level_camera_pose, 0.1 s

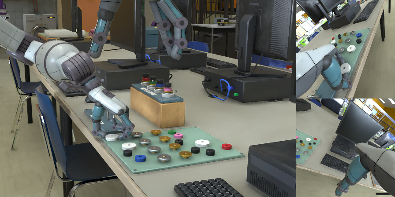R -22 86 750, 0 100 0, 98 0 20, 119, tips 21 -14 152, 30 130 154, 6 130 155. L -107 429 1247, 4 100 0, -95 4 32, 22, tips 24 -28 133, 25 -87 135, 8 -54 89. Base. Camera 428, 0 23 97, 100 -1 0
R494521437500600500598500520119t500500500i500500500m500500500 L473607562504600500405504532022t500500500i500500500m500500500 B500500500

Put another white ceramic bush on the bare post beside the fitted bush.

L473607562504600500405504532007t501497499i501504499m501500496
